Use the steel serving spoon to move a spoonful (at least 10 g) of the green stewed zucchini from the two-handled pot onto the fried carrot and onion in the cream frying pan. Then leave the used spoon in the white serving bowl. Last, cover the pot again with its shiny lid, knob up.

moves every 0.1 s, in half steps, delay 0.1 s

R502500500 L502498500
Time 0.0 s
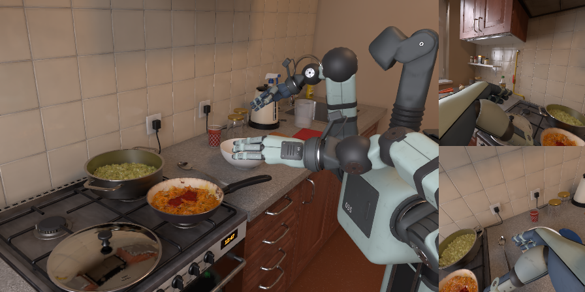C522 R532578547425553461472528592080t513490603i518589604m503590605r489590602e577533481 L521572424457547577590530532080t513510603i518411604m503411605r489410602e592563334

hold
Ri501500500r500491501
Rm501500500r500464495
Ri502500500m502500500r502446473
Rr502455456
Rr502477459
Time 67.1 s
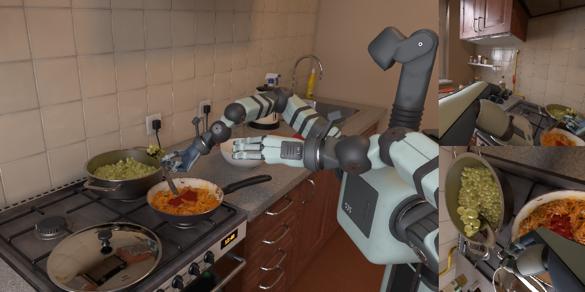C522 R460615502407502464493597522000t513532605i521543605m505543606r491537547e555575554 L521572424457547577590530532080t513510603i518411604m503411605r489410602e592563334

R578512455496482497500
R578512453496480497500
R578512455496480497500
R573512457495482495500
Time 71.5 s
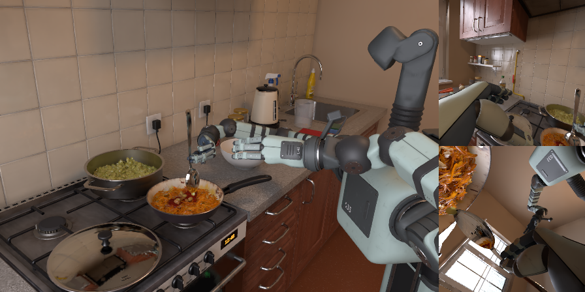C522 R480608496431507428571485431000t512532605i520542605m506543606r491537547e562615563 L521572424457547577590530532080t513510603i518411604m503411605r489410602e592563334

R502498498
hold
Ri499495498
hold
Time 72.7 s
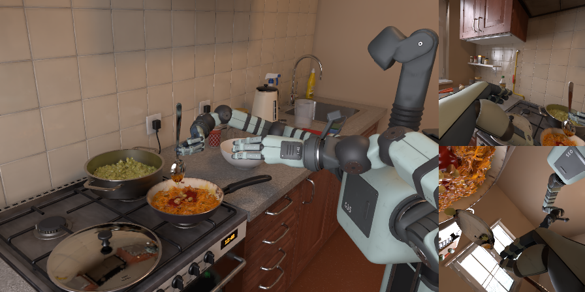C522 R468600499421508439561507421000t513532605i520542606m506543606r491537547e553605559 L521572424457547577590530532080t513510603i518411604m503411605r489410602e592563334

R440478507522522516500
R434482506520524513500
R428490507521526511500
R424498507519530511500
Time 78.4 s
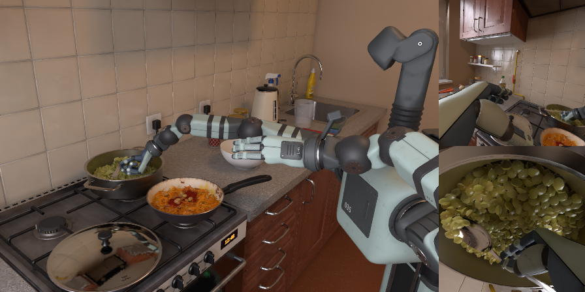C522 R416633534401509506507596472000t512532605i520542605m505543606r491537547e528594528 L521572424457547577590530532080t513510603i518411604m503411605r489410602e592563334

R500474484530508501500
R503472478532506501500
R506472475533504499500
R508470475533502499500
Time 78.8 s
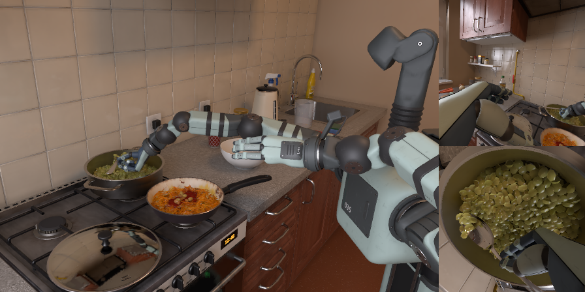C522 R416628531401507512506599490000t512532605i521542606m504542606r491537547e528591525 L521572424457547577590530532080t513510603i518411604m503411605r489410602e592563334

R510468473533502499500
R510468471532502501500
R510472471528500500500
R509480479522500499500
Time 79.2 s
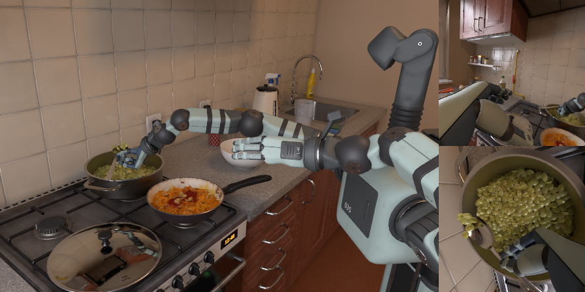C522 R417621526401504515507599514000t512532605i521542606m504542606r491537547e527586521 L521572424457547577590530532080t513510603i518411604m503411605r489410602e592563334

R508484489514500500500
R505492495
R504496499502500500500
hold
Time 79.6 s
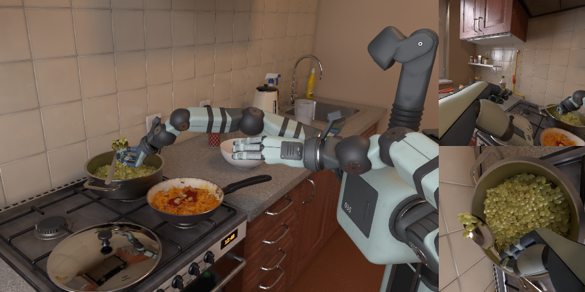C522 R418618522401503515507597525000t512532605i521542606m504542606r491537547e527584518 L521572424457547577590530532080t513510603i518411604m503411605r489410602e592563334

hold
hold
hold
hold
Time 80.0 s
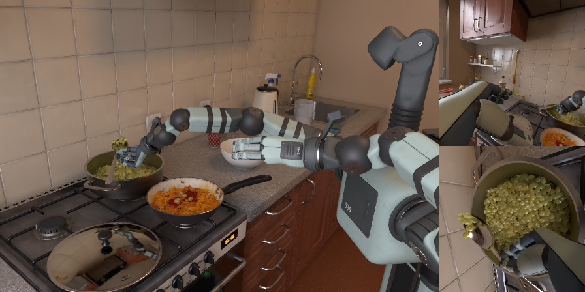C522 R418618522401503515507597525000t512532605i521542606m504542606r491537547e527584518 L521572424457547577590530532080t513510603i518411604m503411605r489410602e592563334

R502498500t500512496m500496498
hold
hold
R504498501
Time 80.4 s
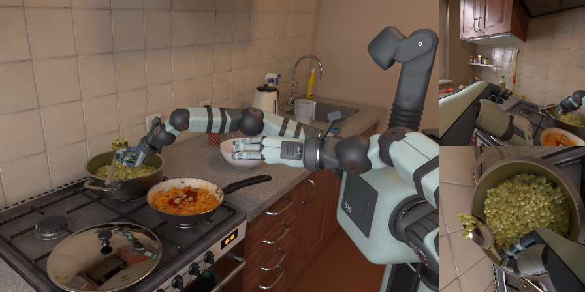C522 R418618522401503515507597525000t512532605i521542606m505542606r491537547e527584518 L521572424457547577590530532080t513510603i518411604m503411605r489410602e592563334

hold
hold
R515496496500498500500
R528494488500494498500
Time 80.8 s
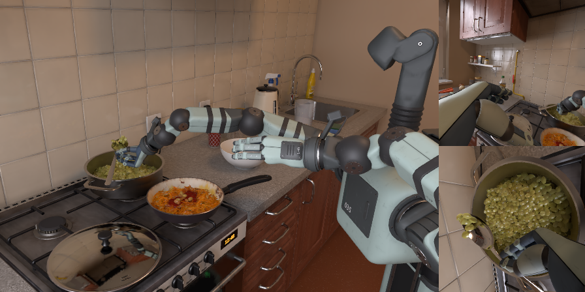C522 R418618522401503515507597525000t512532605i521542606m505542606r491537547e527584518 L521572424457547577590530532080t513510603i518411604m503411605r489410602e592563334

R550490479500488498500
R567486470500482498500
R578484464500478498500
R581484462501476496500
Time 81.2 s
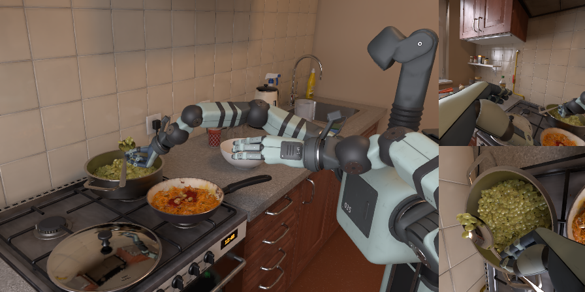C522 R429616517400504505505596526000t512532605i521542606m505542606r491537547e532581529 L521572424457547577590530532080t513510603i518411604m503411605r489410602e592563334

R583488460501476496500e538498556
R581492460501476496500
R581496460499474496500
R583498462499474496500
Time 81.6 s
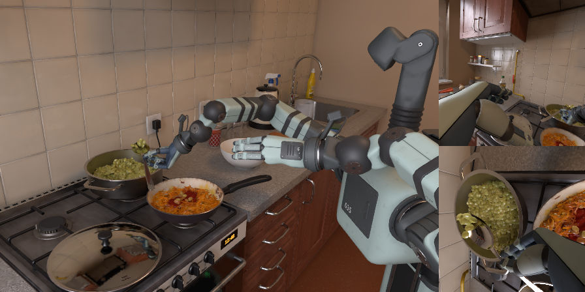C522 R445614508401506487503596527000t512532605i521542606m505542606r491537547e541579542 L521572424457547577590530532080t513510603i518411604m503411605r489410602e592563334

R585502462498474498500
R582506464496474497500
R582510464496474497500
R582512464496474497500
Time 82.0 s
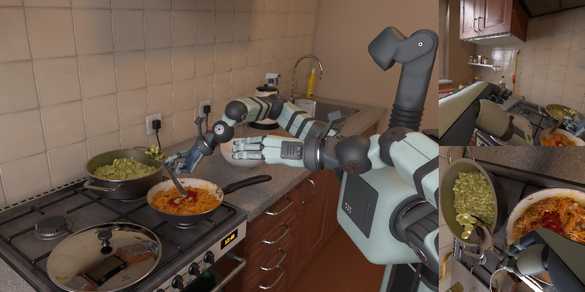C522 R463615500405508469499597525000t512532605i521542606m505542606r491537547e549581552 L521572424457547577590530532080t513510603i518411604m503411605r489410602e592563334

R582512464497472495500
R582512464497472495500
R582510464496474497500
R580510464496474497500
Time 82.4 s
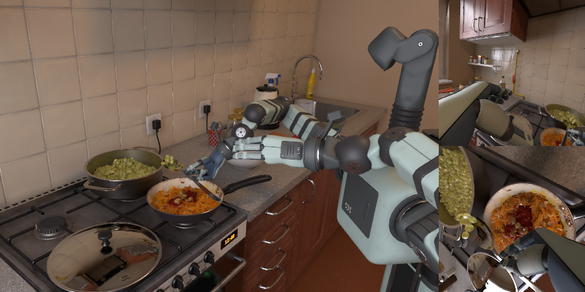C522 R480618492413509451497597523000t512532605i521542606m505542606r491537547e557584559 L521572424457547577590530532080t513510603i518411604m503411605r489410602e592563334

R572506469495478493500
R563504471491480491500
R552502476490484486500
R543500480488486484500
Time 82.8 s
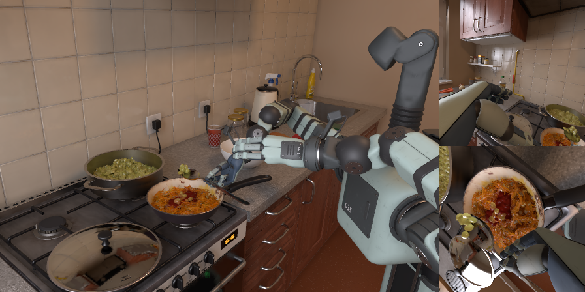C522 R495620485422510438499598518000t512532605i521542606m505542606r491537547e563587563 L521572424457547577590530532080t513510603i518411604m503411605r489410602e592563334

R532496487485490479500
R524494490481492477500
R513492494480496473500
R507490497480498471500
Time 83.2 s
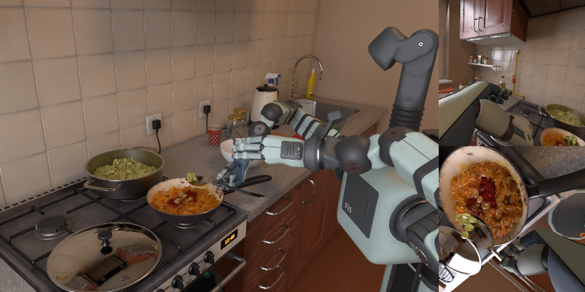C522 R501619482429515431516599505000t512532605i521542606m505542606r491537547e567589565 L521572424457547577590530532080t513510603i518411604m503411605r489410602e592563334

R502488498480500471500
R500486500481500469500
R497486504479500468500
R495486505479500468500
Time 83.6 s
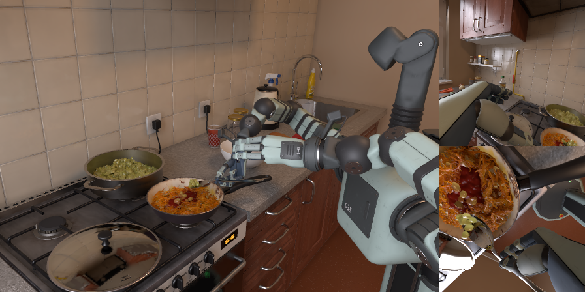C522 R501617482433519428535593492000t512532605i521542606m505542606r491537547e567589565 L521572424457547577590530532080t513510603i518411604m503411605r489410602e592563334

R493486505479500468500
R491486507480500471500
R489486508480500471500
R489486508481500469500
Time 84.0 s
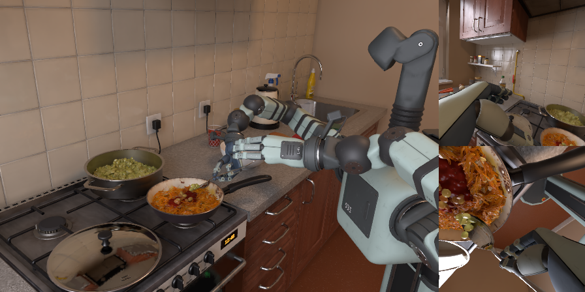C522 R499615484438523425555581478000t512532605i520542606m505543606r491537547e566589565 L521572424457547577590530532080t513510603i518411604m503411605r489410602e592563334

R487486508481500469500
R484488510478502470500
R484490512478502470500
R484490514481500469500
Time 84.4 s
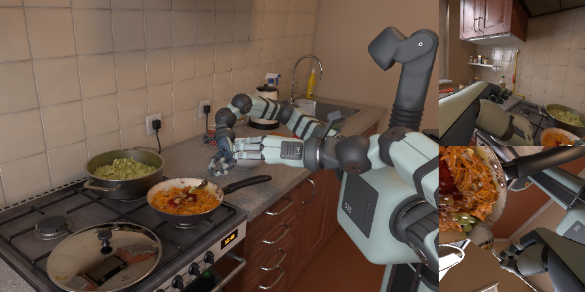C522 R496613486443524422572562467000t512532605i520542606m505543606r491537547e563589563 L521572424457547577590530532080t513510603i518411604m503411605r489410602e592563334

R482492513481500469500
R480494513478500470500
R477496515478500470500
R477496517481500469500
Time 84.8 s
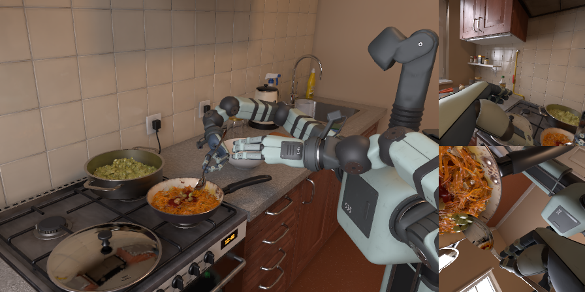C522 R491612489449524418583538460000t512532605i520542606m505543606r491537547e559589561 L521572424457547577590530532080t513510603i518411604m503411605r489410602e592563334

R477496517481500469500
R477496515478500470500
R477498515478500470500
R477498515481500469500
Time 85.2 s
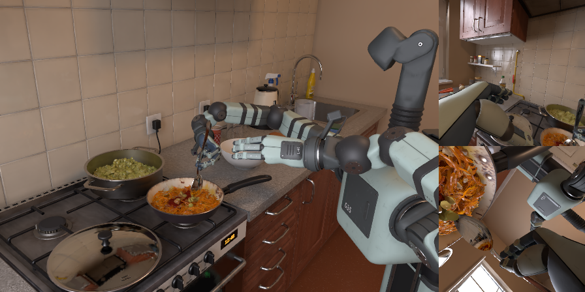C522 R486612492455522414589511456000t512532605i520542605m505543606r491537547e553592558 L521572424457547577590530532080t513510603i518411604m503411605r489410602e592563334

R477498515480500471500
R480496513482502473500
R484498510487502480500e471512477
R491496505492500487500
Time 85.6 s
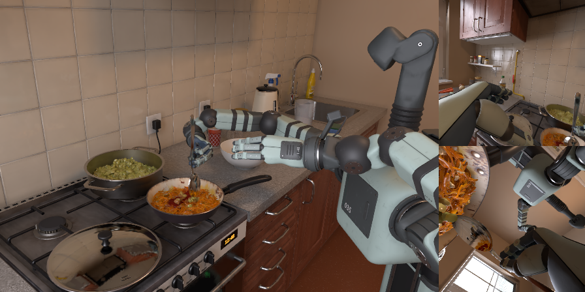C522 R481612495459520411589486456000t511532605i520541605m505543606r491537547e548596554 L521572424457547577590530532080t513510603i518411604m503411605r489410602e592563334

R498496502495500495500
hold
R504498499500500500500
hold
